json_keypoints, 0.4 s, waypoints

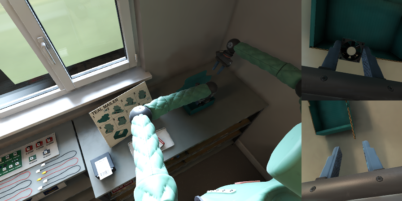R 930 -431 220, -8 40 -91, 98 21 0, 41. L 773 -252 105, 24 5 -97, 18 -98 0, 39. Base. Camera 112 257 1180, 58 -13 -80, -26 -96 -4
{"right": {"points": [940.0, -478.8, 329.6, 900.4, -437.3, 219.9, 959.7, -424.7, 220.0]}, "left": {"points": [744.8, -257.0, 221.7, 778.5, -280.7, 105.2, 768.0, -222.3, 105.4]}, "base": [0.0, 0.0, 0.000]}

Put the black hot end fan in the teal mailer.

{"right": {"points": [939.6, -477.5, 330.5, 900.1, -436.2, 220.8, 959.4, -423.6, 220.9]}, "left": {"points": [749.8, -264.1, 222.5, 784.1, -285.0, 106.2, 772.6, -231.7, 106.0]}, "base": [0.0, -0.1, 0.000]}
